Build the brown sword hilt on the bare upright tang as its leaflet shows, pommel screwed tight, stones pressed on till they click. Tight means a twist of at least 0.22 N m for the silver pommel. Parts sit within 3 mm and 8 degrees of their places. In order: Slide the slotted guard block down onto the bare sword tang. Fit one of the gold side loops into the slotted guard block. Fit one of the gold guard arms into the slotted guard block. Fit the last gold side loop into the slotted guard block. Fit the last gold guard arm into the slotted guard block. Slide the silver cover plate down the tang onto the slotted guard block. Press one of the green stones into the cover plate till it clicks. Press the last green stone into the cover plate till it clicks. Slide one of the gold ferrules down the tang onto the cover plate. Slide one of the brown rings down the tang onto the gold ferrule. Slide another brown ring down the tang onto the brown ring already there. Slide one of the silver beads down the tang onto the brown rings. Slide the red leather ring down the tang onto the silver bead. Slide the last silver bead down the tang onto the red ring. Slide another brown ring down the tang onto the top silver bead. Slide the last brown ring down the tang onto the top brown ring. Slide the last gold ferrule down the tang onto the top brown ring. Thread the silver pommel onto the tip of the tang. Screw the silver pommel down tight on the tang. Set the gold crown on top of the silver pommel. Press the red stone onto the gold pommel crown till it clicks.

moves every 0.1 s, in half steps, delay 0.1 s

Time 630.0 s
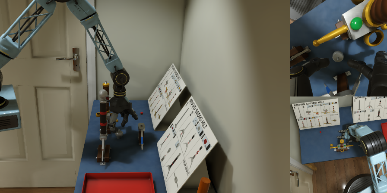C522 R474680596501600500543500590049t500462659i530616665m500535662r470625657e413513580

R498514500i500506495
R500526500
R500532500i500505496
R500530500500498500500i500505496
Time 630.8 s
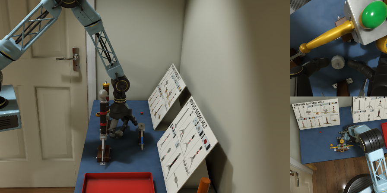C522 R474689596500600499543501590049t500462659i530623659m500535662r470625657e419518582

hold
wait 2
R500500500t500503499m500497499
Rt500505499m500495499
hold
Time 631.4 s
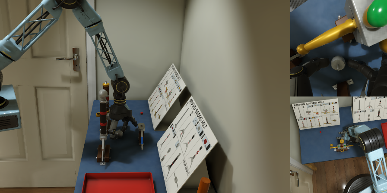C522 R474690596500600500543500590049t500463659i530625657m500535662r470625657e420519582

Rm500497499
Rm500495499
Rt500504500m500494500
Rt500506500m500495500
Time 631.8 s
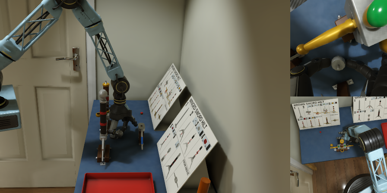C522 R474690596500600500543500590040t500467658i530625657m500530660r470625657e420519582

Rt500502499m500498499
Rt500505497i500495504m500493496r500495504
Rt500507496i500493506m500487493r500493506
Rt500509496i500493506m500485493r500493506
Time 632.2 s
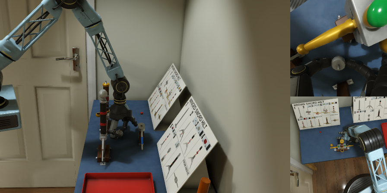C522 R474690596500600500543500590036t500469658i530624657m500528660r470624658e420519582

Ri500492506m500485494r500492506
R500496500i500492506r500492506
R500490500i500492506r500492506
R500480500i500492505r500492505
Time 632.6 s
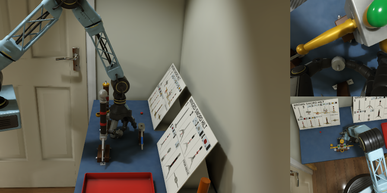C522 R474690596500600500543500590034t500470657i530614665m500527659r470614665e420519582

R500470498i500492505r500492505
R504452492500496502500i500492505r500492505e473472490
R505428484500490502500i500492505r500492505
R511404479500482502500i500492504r500493504
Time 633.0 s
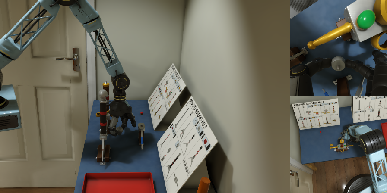C522 R474684595500600500542501591034t500470657i530605671m500527659r470605671e416515580

R515386475500476502500
R517378477500470504500
R517376479500466504500i500497501
R515378483500462504500
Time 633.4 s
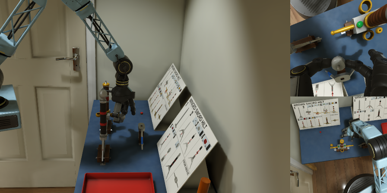C522 R477661590499600500526501597034t500470657i530597675m500527659r470599675e404504571

R515380489500458502500
R512386497500454502500
R504390506500448502500
R497400516500442502500
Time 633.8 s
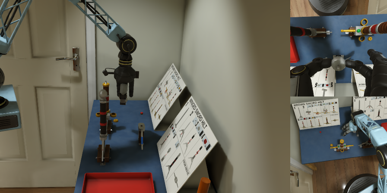C522 R480636588498600499496500600034t500470657i530595676m500527659r470599675e392496564

R488412527500438502500
R476428539500434502500
R467446548500432500500
R457464557500430500500
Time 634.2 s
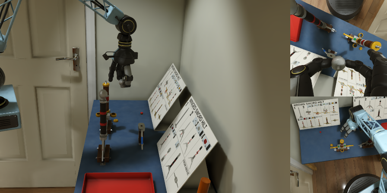C522 R477618593497600499454500589034t500470657i530595676m500527659r470599675e383491561

R450482561500432500500
R446496561502432500500
R441506560502432500500
R443512555502432500500
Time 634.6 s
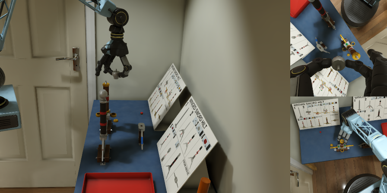C522 R467613605499600498416500555034t500470657i530595676m500527659r470599675e376489561

R447518551502432500500
R458520541502436502500
R471516526502444502500
R485512515502456502500
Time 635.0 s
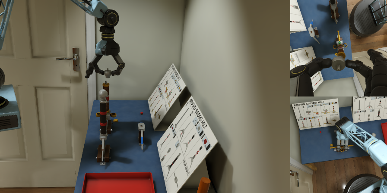C522 R457616616500600498400500509034t500470657i530595676m500527659r470599675e373488562

R492506506502470500500
R498502502502482500500
hold
R500500500
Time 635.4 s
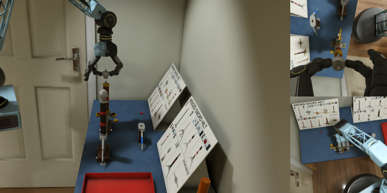C522 R455618618500600499401500484034t500470657i530595676m500527659r470599675e373488562

hold
hold
R500506498
R502510498
R502514500
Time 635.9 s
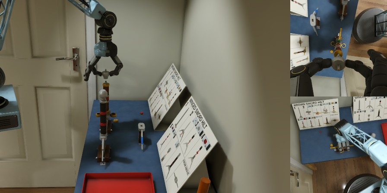C522 R455618618500600500401500483034t500470657i530595676m500527659r470599675e374488562

R500512500
R500510500
R500508500
R500508500
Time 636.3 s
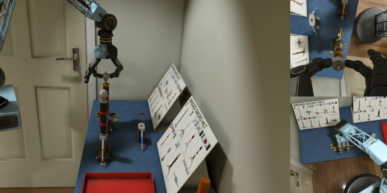C522 R455621618500600500401500483034t500470657i530595676m500527659r470599675e375489562

R498508500
R500508498
R500508498
R500508500
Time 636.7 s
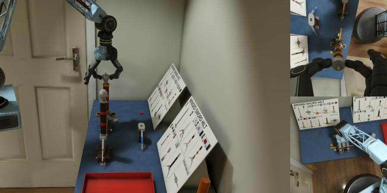C522 R455623618500600499401500483034t500470657i530595676m500527659r470599675e376489562

R500506500500504500500
R500506500500528500500
R500506500500554500500
R500504500500576500500
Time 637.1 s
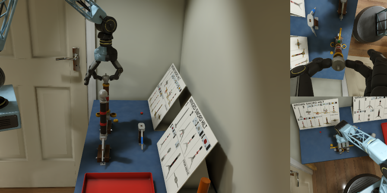C522 R455624618500600500400500491034t500470657i530595676m500527659r470599675e377489563

R500504500500586500500
R502504500500590500500
R500504500500592500500
R500504500500592500500
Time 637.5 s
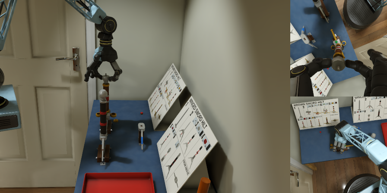C522 R455624618500600500412500547034t500470657i530595676m500527659r470599675e375489565

R500504500500592500500
R502504500500590500500
R502504498500590500500
R500504498500592500500
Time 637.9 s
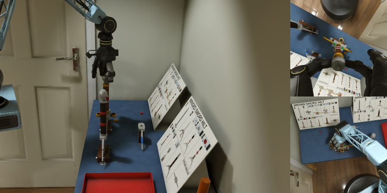C522 R455624618500600500459500591034t500470657i530595676m500527659r470599675e374489567

R500504498500592500500
R500504498500588500500
R500504498500588500500
R500504498500588500500
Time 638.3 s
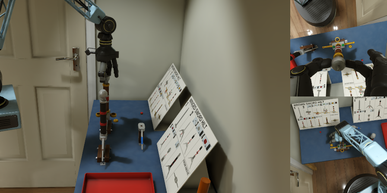C522 R455624618501600500523499597034t500470657i530595676m500527659r470599675e372488569

R500504498500588500500
R500504498502586500500
R500504498502586500500
R500504498500588500500
